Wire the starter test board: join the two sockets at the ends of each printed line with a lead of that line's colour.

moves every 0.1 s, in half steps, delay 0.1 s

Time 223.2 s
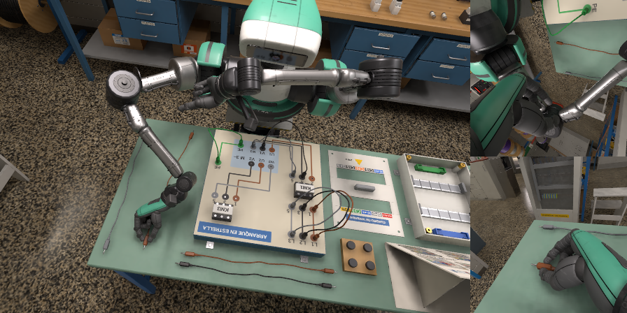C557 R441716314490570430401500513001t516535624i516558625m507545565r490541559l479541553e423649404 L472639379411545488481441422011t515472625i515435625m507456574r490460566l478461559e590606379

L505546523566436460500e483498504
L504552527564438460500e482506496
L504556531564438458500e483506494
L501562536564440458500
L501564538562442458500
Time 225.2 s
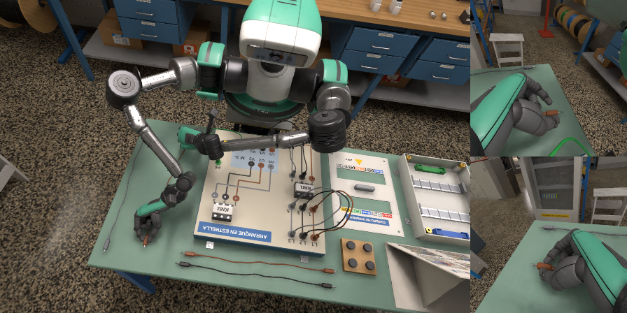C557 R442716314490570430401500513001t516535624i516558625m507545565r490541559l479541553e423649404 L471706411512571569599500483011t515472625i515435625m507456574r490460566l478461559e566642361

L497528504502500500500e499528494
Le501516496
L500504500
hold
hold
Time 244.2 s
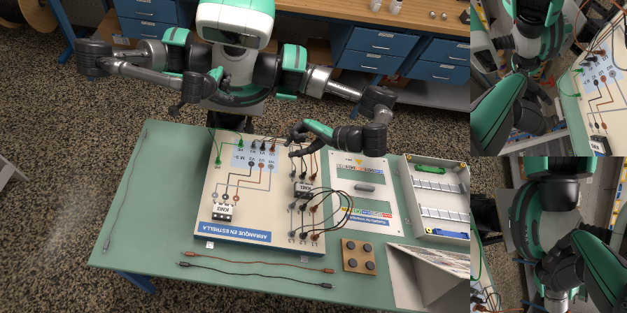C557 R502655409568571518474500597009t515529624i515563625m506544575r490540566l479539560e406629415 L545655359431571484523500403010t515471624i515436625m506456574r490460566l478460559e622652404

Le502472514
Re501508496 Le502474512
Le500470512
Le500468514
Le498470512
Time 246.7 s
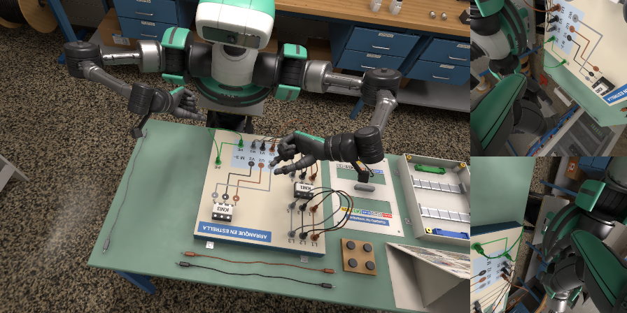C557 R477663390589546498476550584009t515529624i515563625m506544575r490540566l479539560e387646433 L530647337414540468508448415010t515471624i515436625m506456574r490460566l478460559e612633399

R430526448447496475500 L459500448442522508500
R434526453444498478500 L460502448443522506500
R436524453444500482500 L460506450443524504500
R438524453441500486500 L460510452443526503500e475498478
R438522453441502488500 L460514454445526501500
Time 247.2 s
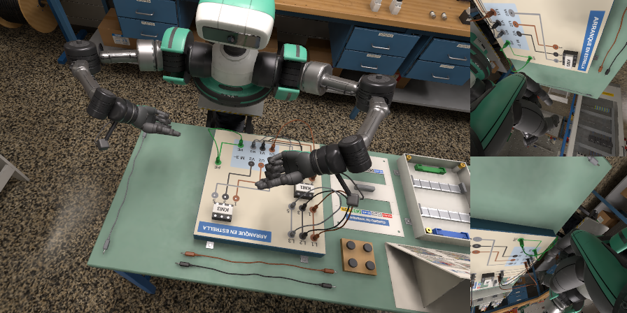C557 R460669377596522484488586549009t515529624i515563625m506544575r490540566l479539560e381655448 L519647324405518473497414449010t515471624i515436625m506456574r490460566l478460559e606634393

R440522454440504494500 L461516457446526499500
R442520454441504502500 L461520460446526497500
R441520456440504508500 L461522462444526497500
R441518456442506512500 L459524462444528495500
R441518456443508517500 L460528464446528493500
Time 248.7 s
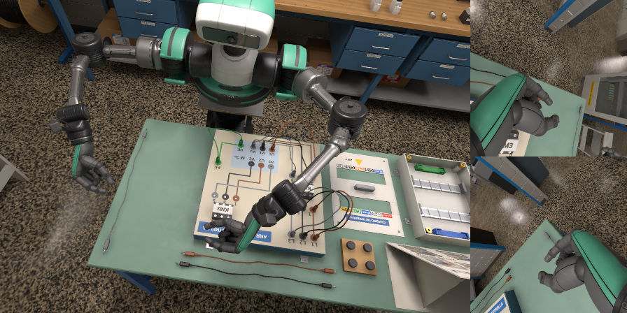C557 R411685339574544449433547443009t515529624i515563625m506544575r490540566l479539560e380660462 L488673303411538523497442582010t515471624i515436625m506456574r490460566l478460559e585647377

R428520436488506557500e500492452 L469562504450530483500
R428520436493506554500 L471570506450530483500
R431518440494504548500 L473576508452530483500
R444520450497504536500 L475578509454528484500e489526492
R457514462499504526500 L477576507460524485500
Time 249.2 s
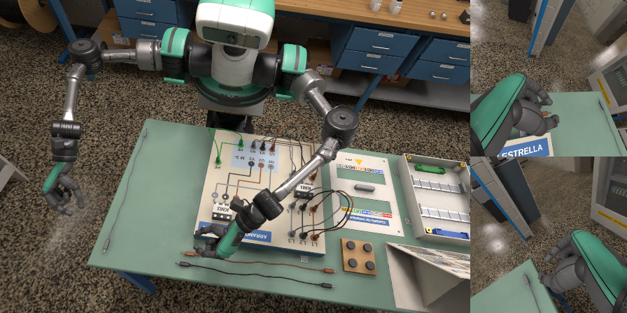C557 R391691324547567443419507442009t515529624i515563625m506544575r490540566l479539560e380659451 L481691304424561524516482597010t515471624i515436625m506456574r490460566l478460559e583654375

R477506479 L483570506469518488500
R493500491 L489560505481512493500
L497548504490504497500
L500536502
L500522502500500500500
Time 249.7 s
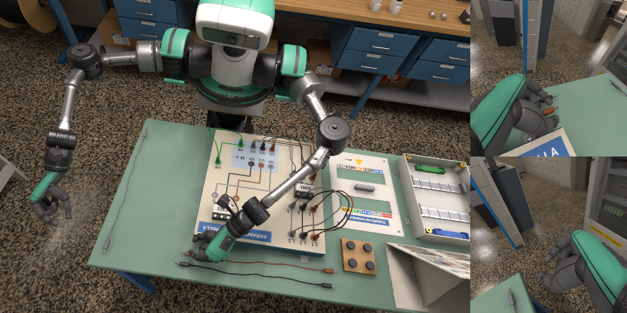C557 R387692320540571442417501444009t515529624i515563625m506544575r490540566l479539560e381660448 L478708305432571519527500596010t515471624i515436625m506456574r490460566l478460559e581660374

hold
Lt499501500
hold
L498500500
L495506489
L490512481500498500500t499502500
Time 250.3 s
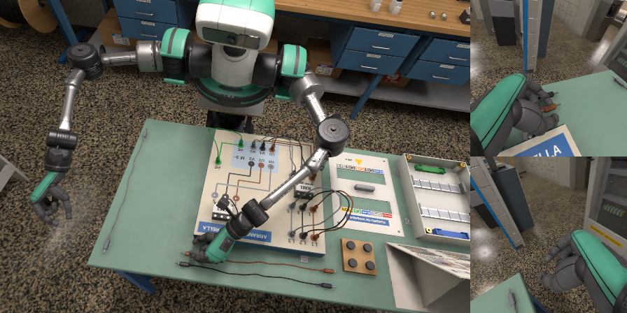C557 R387692320540571442417501444009t515529624i515563625m506544575r490540566l479539560e381660448 L478710304432571519527500596009t515470624i515436625m506456574r490460566l478460559e580662374

L492518481
L496518487
L499520494
L500512498t500499500
L500508500
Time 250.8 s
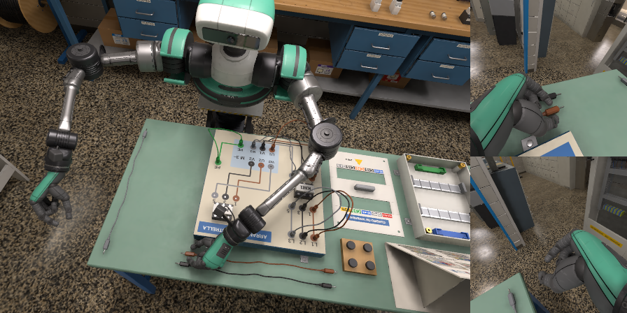C557 R387692320540571442417501444009t515529624i515563625m506544575r490540566l479539560e381660448 L476714301432571519526500597010t515471624i515436625m506456574r490460566l478460559e576666373

Li500499500
R500500500500500502500
hold
hold
Lt500498500i500502500
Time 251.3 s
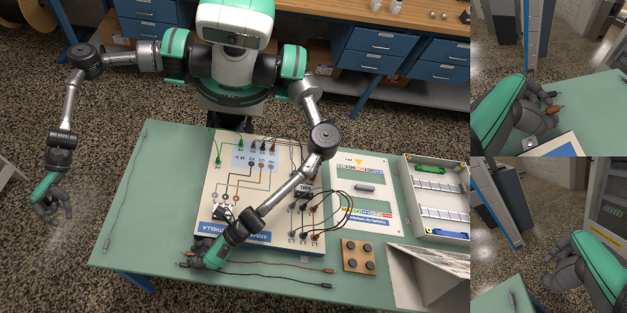C557 R387692320540571442417500444009t515529624i515563625m506544575r490540566l479539560e381660448 L476715301432571519526500597010t515471624i515436625m506456574r490460566l478460559e576666373

Lt500496500i500504500
Lt500496500
Lt500496500i500505500
Lt500496500i501505500
Lt500496500i501505500
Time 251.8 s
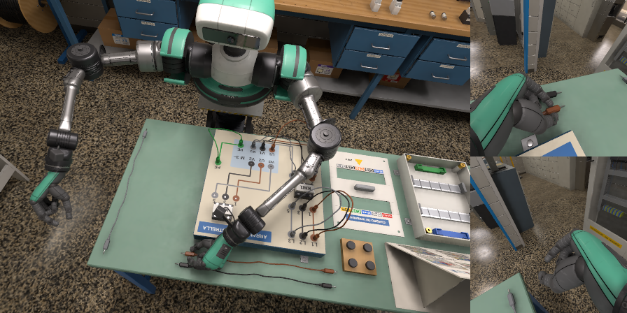C557 R387692320540571442417500444009t515529624i515563625m506544575r490540566l479539560e381660448 L476715301432571518526500597003t515466624i516440626m506456574r490460566l478460559e576666373

Lt500498499i501503499
Lt500493497i501508497m500500499r500500499l501500499
Lt500490497i501510496m500500497r500500497l501500497
Lt500494498i500505498
Lm500500497r500500497
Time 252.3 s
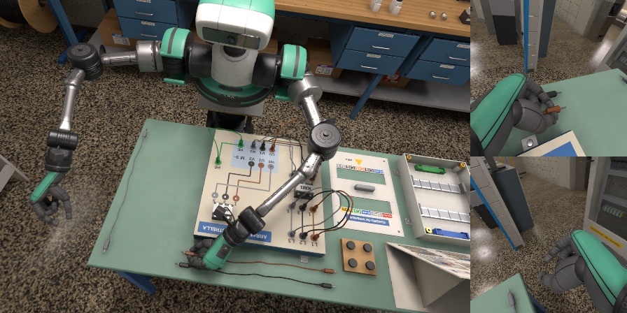C557 R387692320540571442417500444009t515529624i515563625m506544575r490540566l479539560e381660448 L476715301432571519526500597001t515465624i516443625m506456572r490460564l479460557e576666373

Lm500500497r500500497l500500498
Lm500500497l500500498
hold
Lm500500497r500499498l500499498
L500496500502500500500
L492480503511498506500
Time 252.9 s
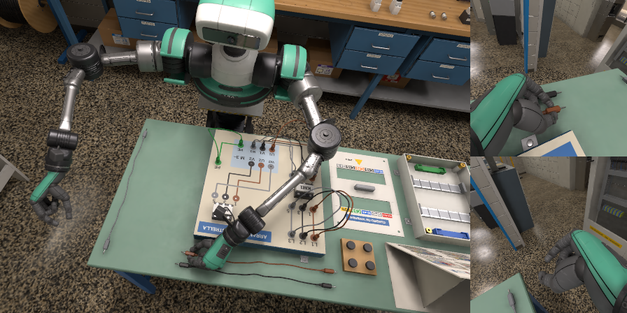C557 R387692320540571442417500444009t515529624i515563625m506544575r490540566l479539560e381660448 L476715301432571519526500597001t515465624i516442625m506456567r490460560l479460554e576666373

L479458503529496512500t501495499m500500498r500499499
L467436504559494524500
L459422503586490534500
L451412502586490536500t501493498i501507498r499499499l500500499
L447408501568488531500t501492497i501508497m500500499r499499498l500499499
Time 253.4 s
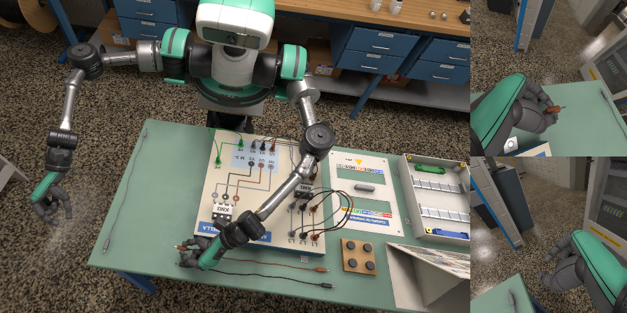C557 R387692320539571442417500444009t515529624i515563625m506544575r490540566l479539560e381660448 L469701303420543542524460588002t515465624i516442625m507456565r490459559l479459553e563667372

L445404501532488520500t501490497i501509497m500499498l500499498
L447402501501486508500t502489497i502511496r500499498
L446400499484486502500t501494498i501506498e488442502
L444402497480484501500t501495499i501505499r500499500
L442402496477484503500m500501501r500500501l500500501
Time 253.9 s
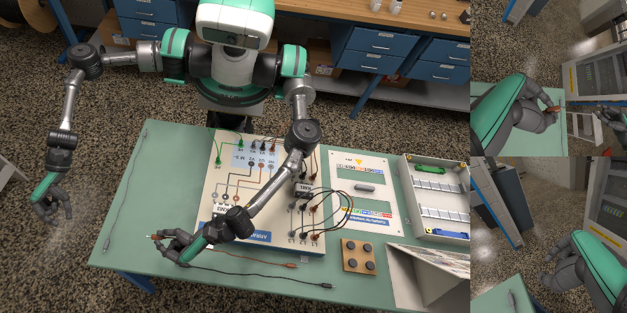C557 R387692320540571442417500444009t515529624i515563625m506544575r490540566l479539560e381659448 L455675303411526538521450584002t515465624i516442625m507455563r490457556l478458551e555656372

L442404496477482503500t501495499
L440404498476482501500
L440404498476482501500
R500498502 L439404500475482503500t501494498i501507497
L437404504475480503500t501492498i501509497
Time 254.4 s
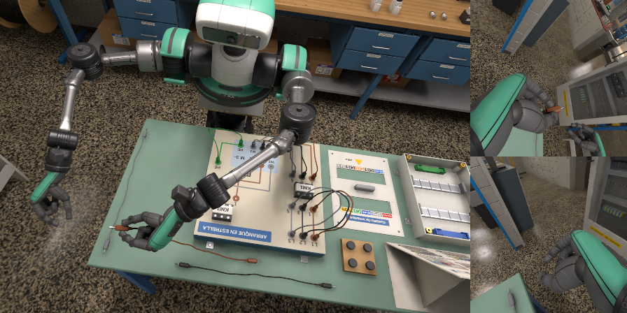C557 R387692320540571442417500444009t515529624i515563625m506544575r490540566l479539560e381659448 L439651301406530518508469595001t515465624i516442626m507456564r490457557l478458552e545642376

L436406510473480503500t501491497i501510496m500499499r500500499l501500499e439458530
L435410520473480503500t502489496i502511496e437466532
L437422536475480503500t502488496i502512496e452468530
L440434555478482501500t502487496r500499499e470464528
L457470577486498496500t501490497i501511496e505476505
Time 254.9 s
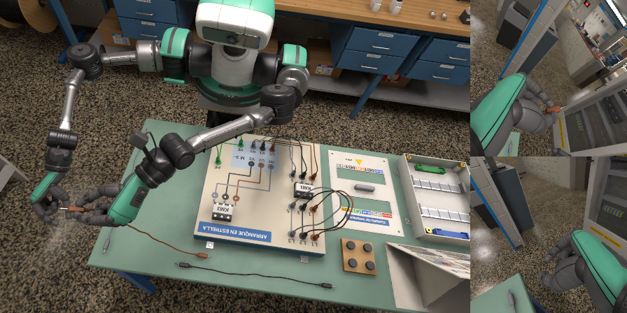C557 R387692320540571442417500444009t515529624i515563625m506544575r490540566l479539560e381660448 L423629307404529496493490599001t516465624i516443625m507455563r490458556l478458551e532633384

L476500592499514490500t501494499i501507498m500500499e534488490
L498528593508526485500t501495499i501506498m500501500
L508542590510532483500t501493498i501507498
L514554589513536481500t501491497i501509497
L516560589515536482500t502490496i502510496
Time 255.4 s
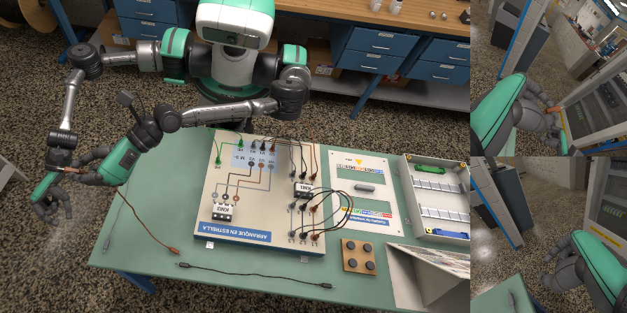C557 R387692320540571442417500444009t515529624i515563625m506544575r490540566l479539560e381660448 L420633330409539511507490599001t516465624i516442625m507456563r490457556l478458551e543632380

L521562586515536482500t502489496i502512495m500499499
L521564586513536481500t502487496i502513495
L523566584508538485500
L523568586504542486500i502512496
L523570584497548492500
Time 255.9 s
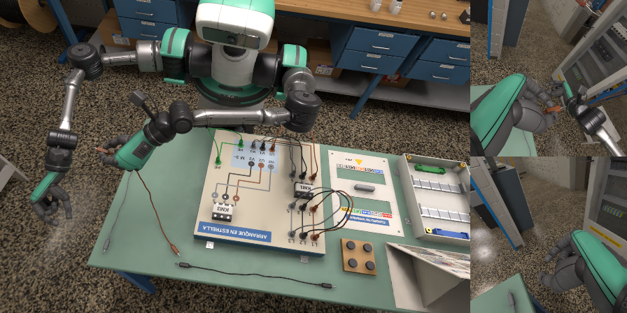C557 R387692320540571442417500444009t515529624i515563625m506544575r490540566l479539560e381659448 L425649352423550540534479592001t516465624i516443625m507455562r490457556l478458551e553640375

L521570584488552498500
L521570584486554502500
L523568584485552504500
L523568584486550502500
L521568584486548502500
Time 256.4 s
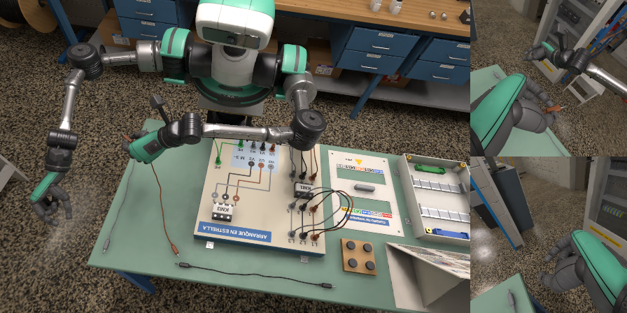C557 R387692320540571442417500444009t515529624i515563625m506544575r490540566l479539560e381660448 L432667374446557563570488571001t516464624i516442625m507455562r490457556l478458551e558656372

L521570584486548502500t501491497i502511496e504554499
L521570584488546502500t501492498i502510497
L521570584488542502500t500496499i501505498
L523570584488540502500m500501501r500500501
L523570582488538502500m500501502r500501501l500500501
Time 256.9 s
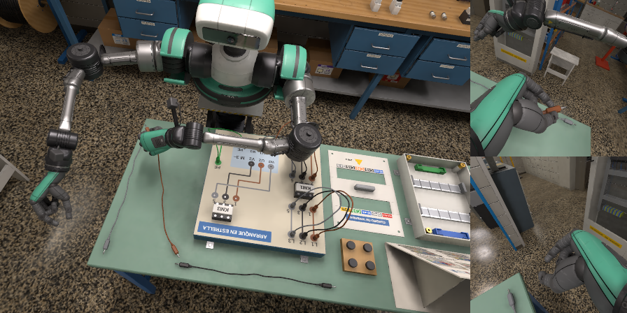C557 R387692320540571442417500444009t515529624i515563625m506544575r490540566l479539560e381660448 L438686395472564571592496540002t516465624i516442625m507455562r490457556l478458551e558669372

L522568580490534503500
L519560571492528501500
L518550561494522501500
L514540548496518499500
L511530536496512499500e497508504
